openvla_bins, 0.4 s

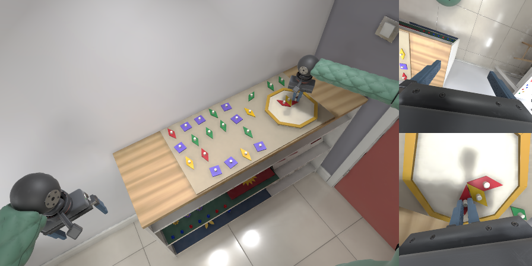R 489 -176 1232, 7 57 82, -92 -27 27, 11. L -321 246 675, 8 58 81, -83 49 -27, 110. Base. Camera 990, -8 -57 -82

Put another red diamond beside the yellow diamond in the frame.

128 131 132 128 128 128 0 128 128 128 128 128 128 255 128 128 128
